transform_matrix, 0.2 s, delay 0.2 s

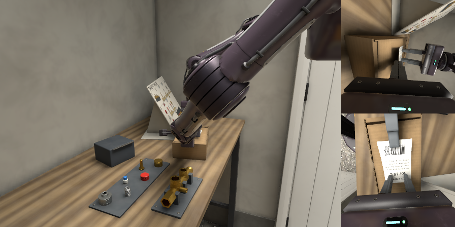R 543 -217 925, -4 12 -99, 95 31 0, 30. L 514 -130 933, 29 -88 -37, 11 -36 93, 0. Base. Camera 142 680 1276, 48 -83 -28, -87 -49 -2
right matrix: -0.311 0.950 -0.043 0.543 0.942 0.314 0.122 -0.217 0.129 -0.003 -0.992 0.925; gripper: 0.030
left matrix: 0.950 0.113 0.290 0.514 0.311 -0.356 -0.881 -0.130 0.004 0.928 -0.373 0.933; gripper: 0.000
base: 0.000 0.000 0.000

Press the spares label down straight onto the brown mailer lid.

right matrix: -0.311 0.949 -0.041 0.543 0.941 0.314 0.125 -0.218 0.131 0.000 -0.991 0.920
left matrix: 0.950 0.113 0.290 0.514 0.311 -0.356 -0.881 -0.130 0.004 0.928 -0.374 0.936; gripper: 0.013
